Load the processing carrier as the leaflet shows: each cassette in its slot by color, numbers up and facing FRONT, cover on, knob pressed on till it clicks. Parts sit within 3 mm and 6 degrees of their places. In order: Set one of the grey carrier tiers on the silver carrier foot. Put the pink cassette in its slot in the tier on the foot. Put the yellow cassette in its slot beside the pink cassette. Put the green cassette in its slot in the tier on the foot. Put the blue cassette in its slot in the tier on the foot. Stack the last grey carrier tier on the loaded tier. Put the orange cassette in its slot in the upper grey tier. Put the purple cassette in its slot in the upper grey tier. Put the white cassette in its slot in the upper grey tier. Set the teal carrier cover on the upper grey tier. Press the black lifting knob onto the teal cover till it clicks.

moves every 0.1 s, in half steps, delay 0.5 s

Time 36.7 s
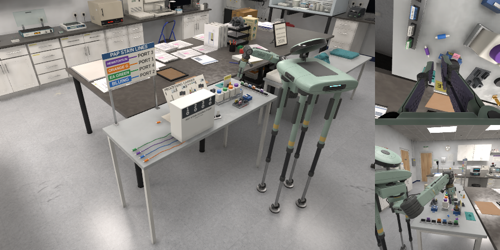C533 R621741835486598512451504413016e712713839

R507536515494514493500
R503520505497508497500
R502508501
hold
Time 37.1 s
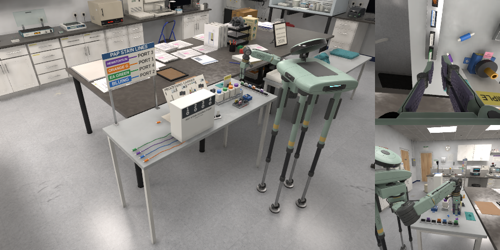C533 R630752852496600504431500428016e718718841

hold
hold
R500518500e506502501
R500536500
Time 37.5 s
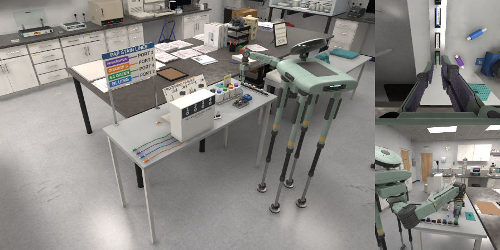C533 R632759855500600500424500435016e718723842

R500542500
R500534500
R500518500
R500506500
hold
